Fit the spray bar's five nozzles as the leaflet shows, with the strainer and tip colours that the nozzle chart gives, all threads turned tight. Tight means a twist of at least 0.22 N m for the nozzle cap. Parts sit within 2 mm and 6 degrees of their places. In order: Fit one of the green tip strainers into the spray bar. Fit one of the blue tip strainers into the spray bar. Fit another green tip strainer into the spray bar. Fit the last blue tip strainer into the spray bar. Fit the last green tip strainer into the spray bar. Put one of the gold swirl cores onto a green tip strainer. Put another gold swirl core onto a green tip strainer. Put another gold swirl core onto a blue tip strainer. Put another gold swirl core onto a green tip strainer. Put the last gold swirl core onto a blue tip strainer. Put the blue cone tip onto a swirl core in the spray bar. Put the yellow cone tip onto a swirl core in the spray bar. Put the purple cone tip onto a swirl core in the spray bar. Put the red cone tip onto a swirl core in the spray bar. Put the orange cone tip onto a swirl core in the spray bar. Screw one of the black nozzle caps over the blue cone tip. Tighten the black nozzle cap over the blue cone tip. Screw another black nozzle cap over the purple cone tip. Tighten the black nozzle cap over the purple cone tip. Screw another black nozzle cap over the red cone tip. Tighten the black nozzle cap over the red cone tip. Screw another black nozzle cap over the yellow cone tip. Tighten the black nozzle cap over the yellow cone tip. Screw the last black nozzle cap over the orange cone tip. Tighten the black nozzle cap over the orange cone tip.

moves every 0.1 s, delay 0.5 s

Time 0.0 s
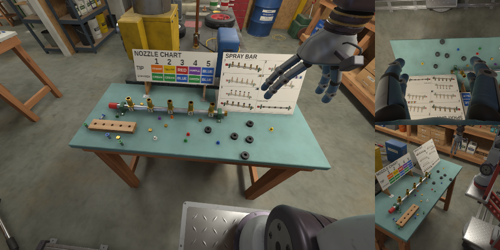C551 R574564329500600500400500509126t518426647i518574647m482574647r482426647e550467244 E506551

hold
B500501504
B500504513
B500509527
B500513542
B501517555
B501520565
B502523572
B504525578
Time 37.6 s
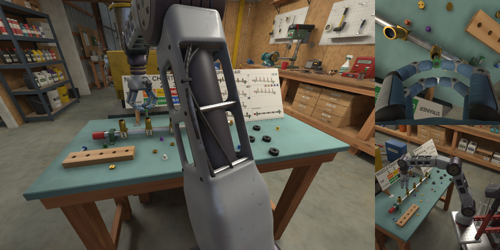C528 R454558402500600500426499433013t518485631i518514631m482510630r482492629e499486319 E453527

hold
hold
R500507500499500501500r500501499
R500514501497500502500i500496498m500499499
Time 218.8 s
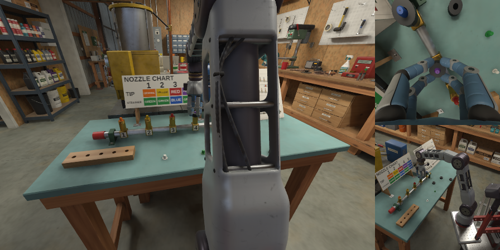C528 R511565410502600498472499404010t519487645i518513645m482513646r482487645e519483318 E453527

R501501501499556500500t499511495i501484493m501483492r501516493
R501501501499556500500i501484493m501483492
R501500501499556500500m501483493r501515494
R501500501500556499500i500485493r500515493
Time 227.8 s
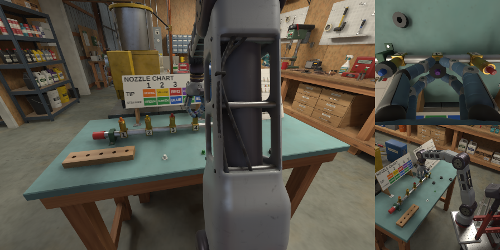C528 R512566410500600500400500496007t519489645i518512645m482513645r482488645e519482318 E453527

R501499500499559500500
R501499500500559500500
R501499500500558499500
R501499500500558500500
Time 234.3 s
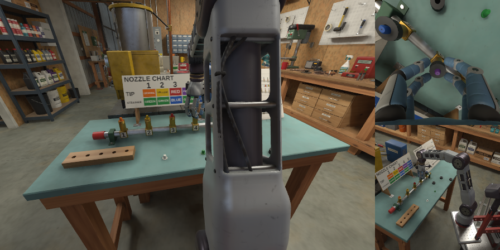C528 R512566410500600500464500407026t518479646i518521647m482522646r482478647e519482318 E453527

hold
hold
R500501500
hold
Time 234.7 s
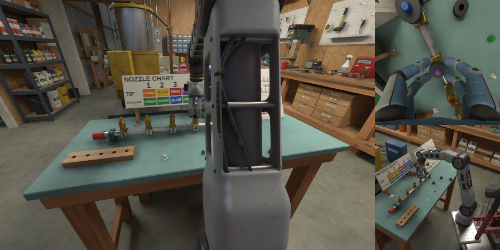C528 R512566410500600500486500401026t518479646i518521647m482522646r482478647e519483318 E453527

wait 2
R500500500500502500500i500498500m500499500r500502500
R500500500500503500500t500504500i500495500m500496500r500505500
R500500500500503500500
R500500500500503500500i500495500m500496500r500505500
R500500500500503500500t500504500i500495500m500496500r500505500
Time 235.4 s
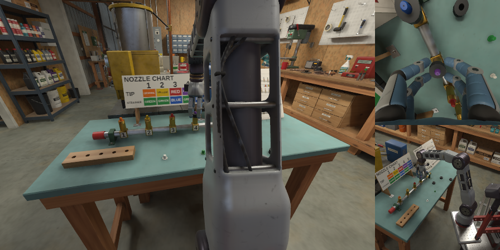C528 R512566410500600500485500401026t518479646i518521647m482522646r482478647e519483318 E453527

R500500500500504500500m500496500
R500500500500510500500t500504501m500496500r500500499
R500500500500520500500t500501499i500495498m500496498r500506498
R500500500500535500500t500504498i500490496m500491496r500511496
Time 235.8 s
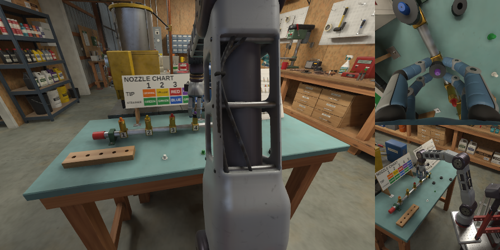C528 R512566410500600500481500402018t518483646i518517647m482518646r482483647e519483318 E453527

R500500500500548500500t500507496i500487494m500488494r500515494
R500500500500556500500m500489496r500513495
R500499500500558500500i500488495m500489496r500514494
R500499500500558499500t500507497i500486494m500488496r500515494
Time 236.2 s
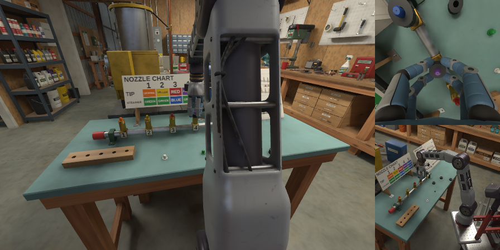C528 R512566410500600500467500406012t518486647i518514647m482516647r482484646e519483318 E453527

R501499500499558499500t500508497i500484493m500486495r500517493
R501499500499558500500t500509496i500483492m500485494r500518492
R501499500500558500500t500510496i500482492m500484493r500519492
R500499500500558500500
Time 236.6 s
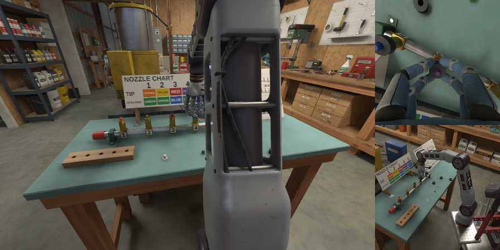C528 R511567410500600500418500442008t518487645i518512646m482513645r482487646e519482318 E453527

R500499500500558500500
R501499500500558500500t499508497
R501499500500558500500
R501499501499558500500
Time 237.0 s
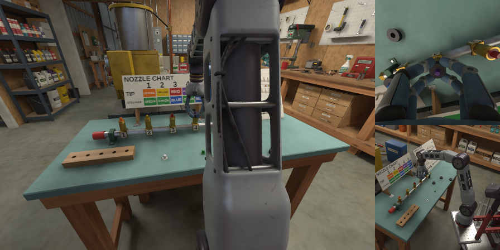C528 R512567410500600500404500528007t519489645i518512646m482513645r482488646e519482318 E453527

R501499500499558500500
R501499500500558500500
R501499500500558500500i500483492m500486494r500517492
R501499500500557500500
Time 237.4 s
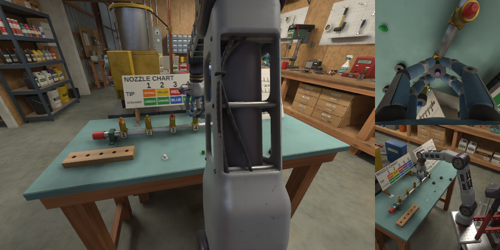C528 R511567410500600500454500589007t519489645i518512646m482513645r482488646e519482317 E453527

R501499500499557500500t499507497i500484493m500487495r500516493
R501499500500558499500
R501499500500558499500
R501500500500558499500i501485493m501488495
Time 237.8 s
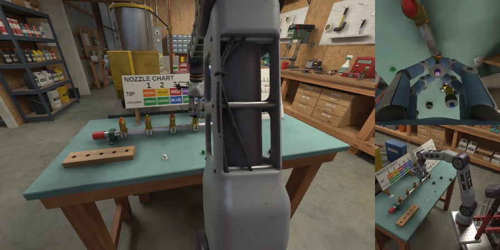C528 R511567410500600500532500595007t519489645i518511646m482512645r482488646e519482318 E453527

R501500500500558500500
R500499500500558500500i501486494
R500499500500558500500i501486494
R500500500499558500500
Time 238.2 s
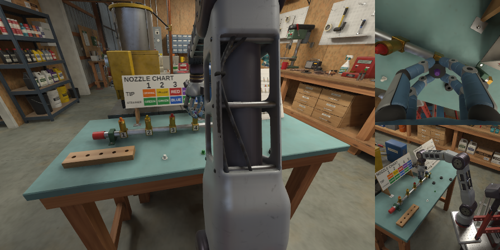C528 R511567410500600500590500544007t519488645i518511646m482512645r482487646e519482318 E453527

R501500500500558500500
R500500500500558500500i501486494m501489496r501515494
R500499500500554499500
R500499500499535500500
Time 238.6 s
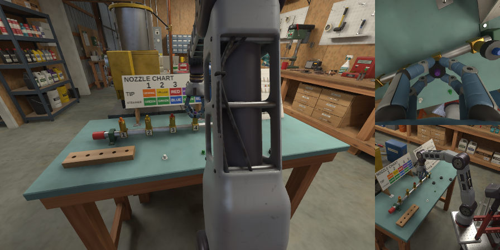C528 R512567410500600500597500475007t519488645i518511646m482512645r482487646e519482318 E453527

R500500500499515500500
R500500500500503500500t499503498i501491496m501493497r501510496
Rt499503499m501494498r501510496
Ri501491497m501494498r501510496
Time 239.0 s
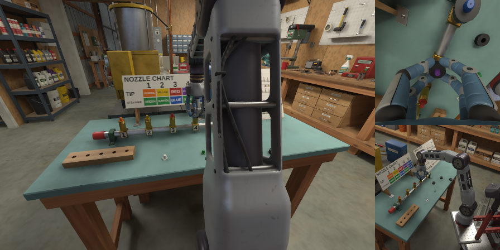C528 R512567410500600500550501413007t519488645i518511646m482513645r482487646e519482318 E453527

R500500500500499500500t500502499i500495498m500497499r500505498
R500500500500498500500t500501500i500499500m500499500r500501500
R500500500500497500500t500500499i500500499m500501500r500499500
R500500500500497500500t500499500i500501500
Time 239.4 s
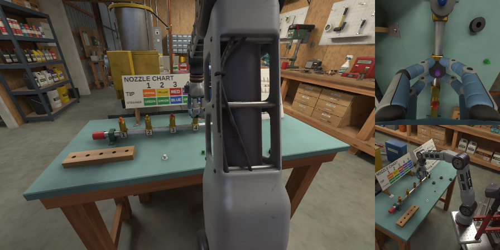C528 R512567410500600500530500404008t518488645i518511646m482513646r482487646e519483318 E453527

R500500500500494500500m500501500
R500500500500487500500t500498500i500501500m500501500r500499500
R500500500500474500500t500494500i500505500m500506500r500495500
R500500500500458500500t499491501i500509500m500508500r500493500
R500500500500447500500t499491501i500509500m500509500
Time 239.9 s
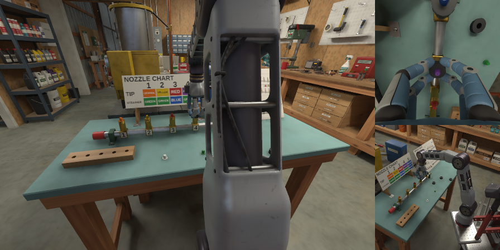C528 R512567410500600500532500405010t519487645i518513646m482514646r482485647e519482318 E453527

R500500500500443500500t500496501i500505500m500504501r500497500
R500500500500442501500t500500501i500501500m500501501
R500500500500442501500
R501500500501442501500t500501500m500499500
